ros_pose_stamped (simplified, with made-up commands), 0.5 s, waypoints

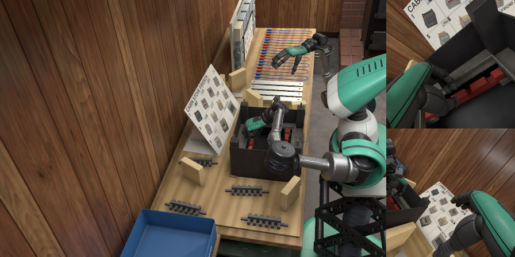R 362 -362 314, 47 33 -82, 68 46 57, 96, tips 15 -12 123, 21 106 124, 4 106 125, -13 107 122, -28 104 102. L 477 -55 132, 9 0 -100, -100 -1 -9, 12, tips 15 -35 124, 24 -62 125, 6 -62 125, -11 -43 56, -22 -42 51. Base. Camera 258 1339 1360, 26 -73 -63, -96 -25 -11
right_pose: {position: {x: 0.3622, y: -0.3624, z: 0.3139}, orientation: {x: 0.444, y: 0.844, z: 0.269, w: 0.135}}
right_gripper: {position: 0.0960}
right_thumb: {thumb_x: 0.0150, thumb_y: -0.0121, thumb_z: 0.1231}
right_index: {index_x: 0.0211, index_y: 0.1057, index_z: 0.1242}
right_middle: {middle_x: 0.0040, middle_y: 0.1063, middle_z: 0.1253}
right_ring: {ring_x: -0.0125, ring_y: 0.1067, ring_z: 0.1216}
right_little: {little_x: -0.0281, little_y: 0.1044, little_z: 0.1022}
left_pose: {position: {x: 0.4770, y: -0.0555, z: 0.1319}, orientation: {x: -0.711, y: 0.702, z: -0.030, w: 0.031}}
left_gripper: {position: 0.0123}
left_thumb: {thumb_x: 0.0148, thumb_y: -0.0345, thumb_z: 0.1242}
left_index: {index_x: 0.0236, index_y: -0.0617, index_z: 0.1254}
left_middle: {middle_x: 0.0061, middle_y: -0.0618, middle_z: 0.1254}
left_ring: {ring_x: -0.0105, ring_y: -0.0434, ring_z: 0.0556}
left_little: {little_x: -0.0220, little_y: -0.0417, little_z: 0.0505}
base: {forward: 0.0000, left: 0.0000, turn_left: 0.000}

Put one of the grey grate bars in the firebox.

right_pose: {position: {x: 0.3617, y: -0.3623, z: 0.3141}, orientation: {x: 0.444, y: 0.844, z: 0.269, w: 0.135}}
right_thumb: {thumb_x: 0.0149, thumb_y: -0.0120, thumb_z: 0.1231}
right_index: {index_x: 0.0211, index_y: 0.1056, index_z: 0.1243}
left_pose: {position: {x: 0.4761, y: -0.0530, z: 0.2102}, orientation: {x: -0.702, y: 0.711, z: -0.031, w: 0.031}}
left_gripper: {position: 0.0216}
left_thumb: {thumb_x: 0.0148, thumb_y: -0.0288, thumb_z: 0.1242}
left_index: {index_x: 0.0235, index_y: -0.0654, index_z: 0.1254}
left_middle: {middle_x: 0.0061, middle_y: -0.0653, middle_z: 0.1256}
left_ring: {ring_x: -0.0104, ring_y: -0.0412, ring_z: 0.0629}
left_little: {little_x: -0.0211, little_y: -0.0396, little_z: 0.0565}
base: {forward: -0.0002, left: -0.0001, turn_left: 0.000}
